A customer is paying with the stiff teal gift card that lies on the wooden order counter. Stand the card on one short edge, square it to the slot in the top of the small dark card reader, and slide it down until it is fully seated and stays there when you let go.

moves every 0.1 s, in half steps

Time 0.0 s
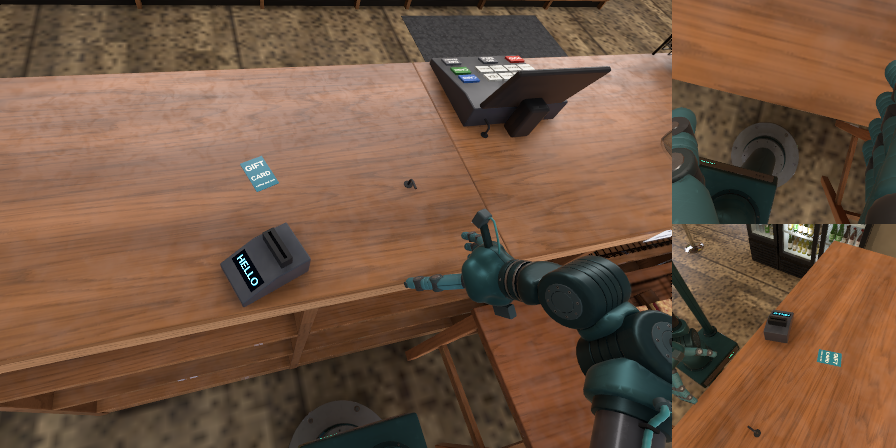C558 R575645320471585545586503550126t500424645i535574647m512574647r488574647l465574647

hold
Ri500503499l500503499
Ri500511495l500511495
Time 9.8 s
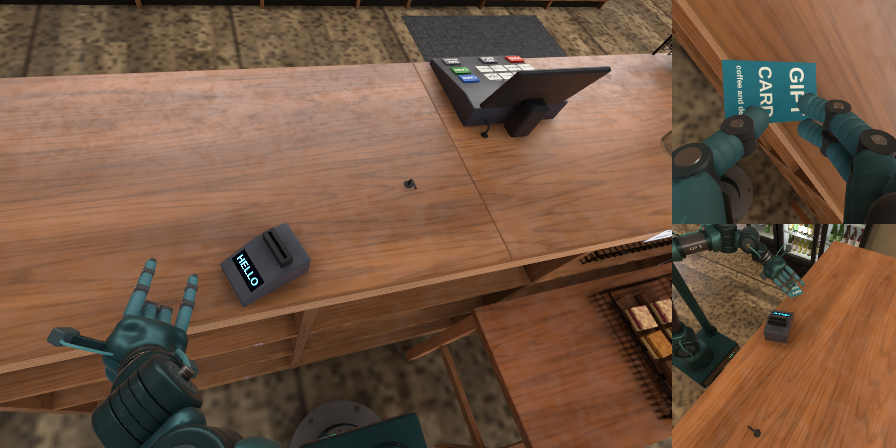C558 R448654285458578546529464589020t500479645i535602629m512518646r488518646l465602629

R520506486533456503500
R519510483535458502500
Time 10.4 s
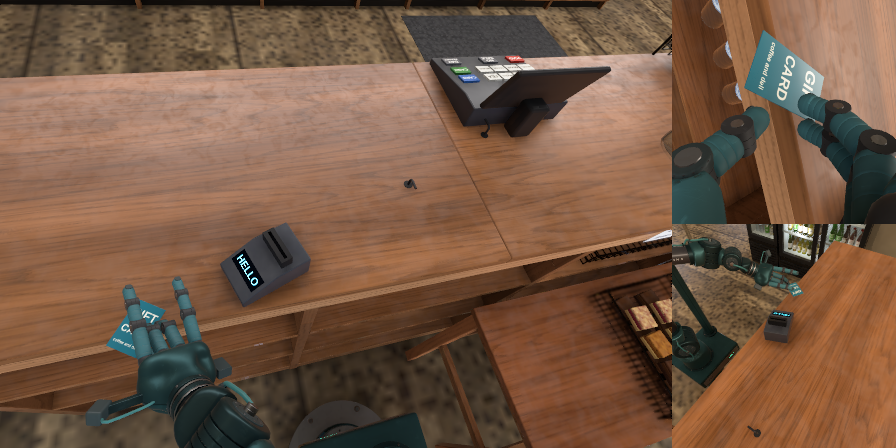C558 R452657280436557551497431573020t500479645i535602629m512518646r488518646l465602629

R509518482545470505500
R506518483545470503500
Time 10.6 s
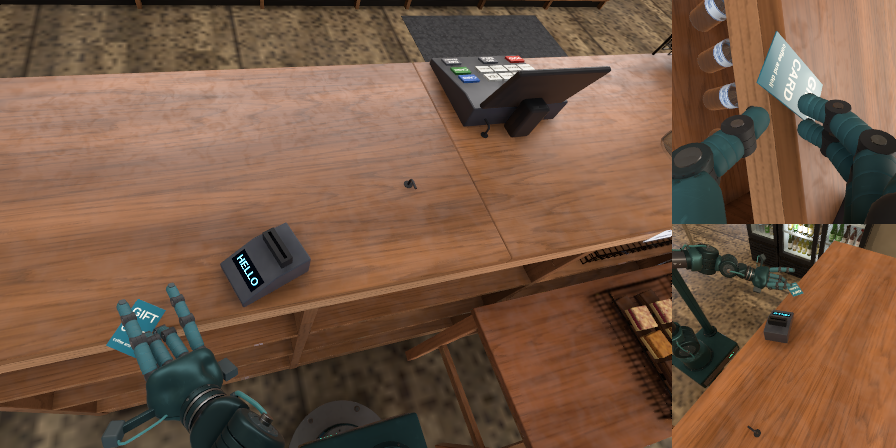C558 R453658278430548553492421561020t500479645i535602629m512518646r488518646l465602629

R503520484547470504500
R502518488548472502500
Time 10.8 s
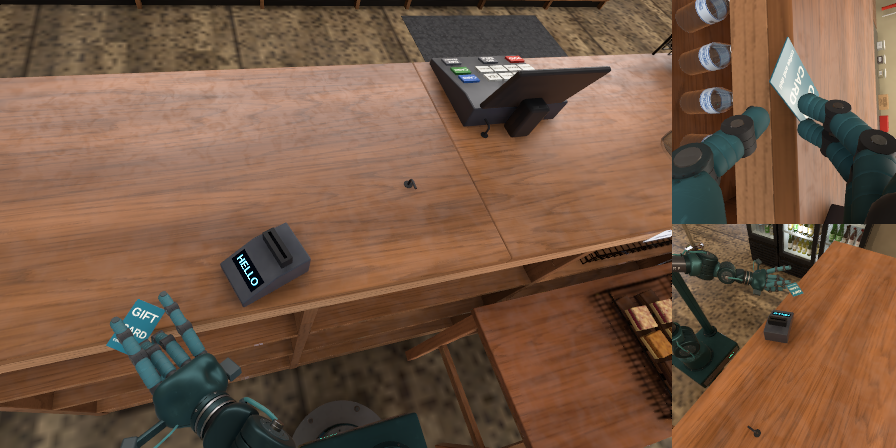C558 R453659278426542552488415551020t500480645i535602629m512518646r488518646l465602629

R500518489547474504500
R498514495544476503500
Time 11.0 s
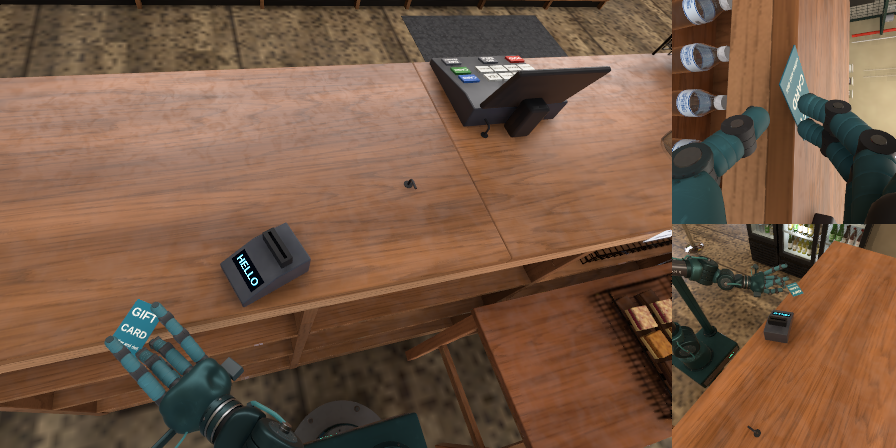C558 R453661276420530551485406531020t500480645i535602629m512518646r488518646l465602629

R496514499540480501500
R497508503534484501500
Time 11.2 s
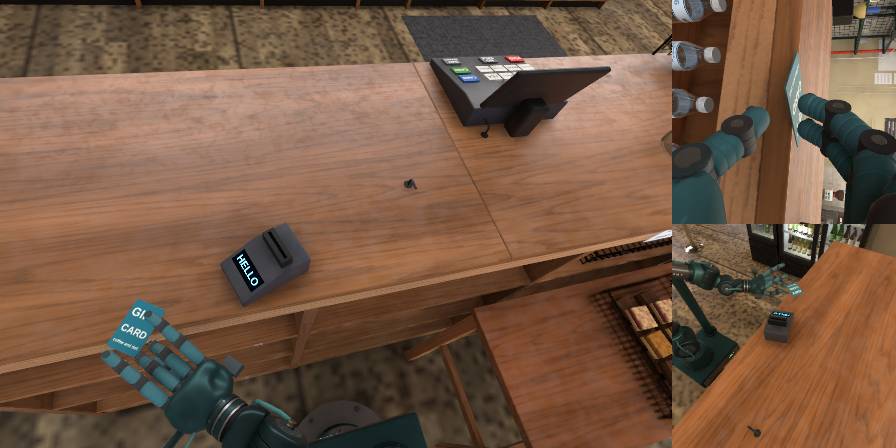C558 R452662276416523549483403518020t500480645i535602629m512518646r488518646l465602629

R496506501525488502500
hold
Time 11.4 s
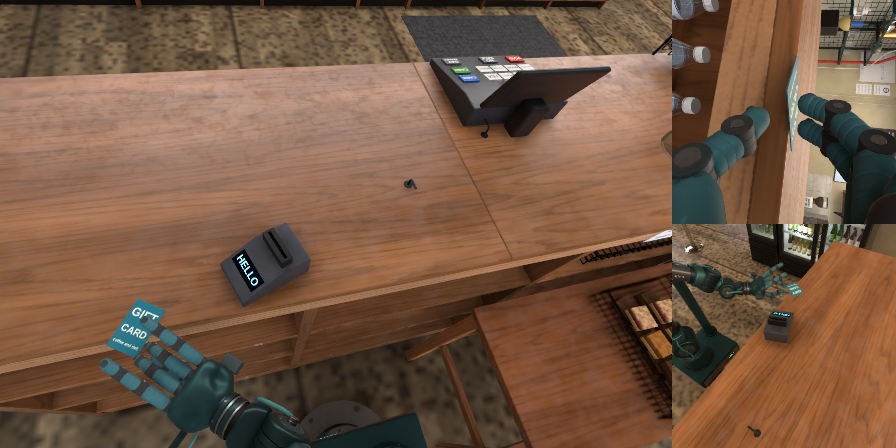C558 R452663276414519548484402510020t500480645i535602629m512518646r488518646l465602629

R500502500
hold
hold
